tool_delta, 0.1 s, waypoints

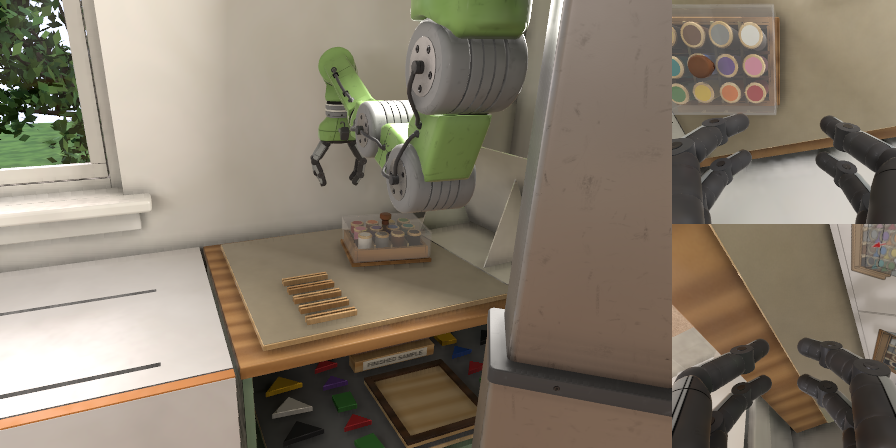R 576 413 1142, -13 96 27, -99 -14 2, 24, tips 18 -20 147, 18 20 147, -18 20 147, -18 -20 147. L 8 302 1121, 1 100 1, -99 1 -15, 61, tips 18 38 146, 18 -38 146, -18 -38 147, -18 38 146. Base. Camera 494, 0 35 94, 100 -1 0

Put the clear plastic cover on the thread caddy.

R501500500499501501499t500500499i500500500m500500500r500500500 L487524487500499500500t500500500i500500500m500500500r500500500 B500500500
